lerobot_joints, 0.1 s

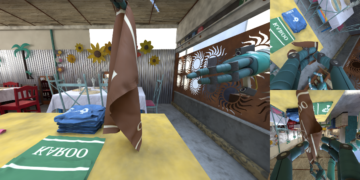R joints 76 86 -79 101 0 52 -11, 450 -172 1093, 7 97 -24, -100 7 -1, 34, tips 0 -26 146, 12 25 147, -12 25 146. L joints 134 48 -80 87 97 -90 -148, 502 38 1305, 57 0 -82, 66 -60 46, 0, tips 0 3 146, 12 -5 147, -12 -5 148. Torso joints 484. Base. Head 0 10. Camera 201 0 1098, 98 0 -17, 0 -100 0
{"right_j1.pos": 76.2, "right_j2.pos": 85.9, "right_j3.pos": -78.9, "right_j4.pos": 101.1, "right_j5.pos": 0.5, "right_j6.pos": 52.3, "right_j7.pos": -10.6, "right_grip.pos": 27, "right_thumb_x.pos": 0.0, "right_thumb_y.pos": -25.9, "right_thumb_z.pos": 145.6, "right_index_x.pos": 11.5, "right_index_y.pos": 24.9, "right_index_z.pos": 146.6, "right_middle_x.pos": -11.5, "right_middle_y.pos": 24.8, "right_middle_z.pos": 146.4, "left_j1.pos": 134.1, "left_j2.pos": 48.0, "left_j3.pos": -80.0, "left_j4.pos": 87.4, "left_j5.pos": 96.6, "left_j6.pos": -89.6, "left_j7.pos": -147.8, "left_grip.pos": 0, "left_thumb_x.pos": 0.0, "left_thumb_y.pos": 3.3, "left_thumb_z.pos": 145.9, "left_index_x.pos": 11.5, "left_index_y.pos": -4.8, "left_index_z.pos": 146.7, "left_middle_x.pos": -11.5, "left_middle_y.pos": -4.9, "left_middle_z.pos": 147.9, "t1.pos": 484.3, "forward.pos": 0.0, "left.pos": 0.0, "turn_left.pos": 0.0, "pan.pos": 0.0, "tilt.pos": 9.9}

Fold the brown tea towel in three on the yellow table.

{"right_j1.pos": 76.2, "right_j2.pos": 85.9, "right_j3.pos": -78.9, "right_j4.pos": 101.1, "right_j5.pos": 0.5, "right_j6.pos": 52.3, "right_j7.pos": -10.6, "right_grip.pos": 27, "right_thumb_x.pos": 0.0, "right_thumb_y.pos": -26.0, "right_thumb_z.pos": 145.5, "right_index_x.pos": 11.5, "right_index_y.pos": 25.0, "right_index_z.pos": 146.5, "right_middle_x.pos": -11.5, "right_middle_y.pos": 25.2, "right_middle_z.pos": 146.4, "left_j1.pos": 131.7, "left_j2.pos": 52.1, "left_j3.pos": -77.8, "left_j4.pos": 92.1, "left_j5.pos": 95.6, "left_j6.pos": -84.4, "left_j7.pos": -145.2, "left_grip.pos": 0, "left_thumb_x.pos": 0.0, "left_thumb_y.pos": -23.6, "left_thumb_z.pos": 128.5, "left_index_x.pos": 11.5, "left_index_y.pos": 15.4, "left_index_z.pos": 135.6, "left_middle_x.pos": -11.5, "left_middle_y.pos": 18.6, "left_middle_z.pos": 135.1, "t1.pos": 484.3, "forward.pos": 0.0, "left.pos": 0.1, "turn_left.pos": 0.0, "pan.pos": 0.0, "tilt.pos": 10.0}
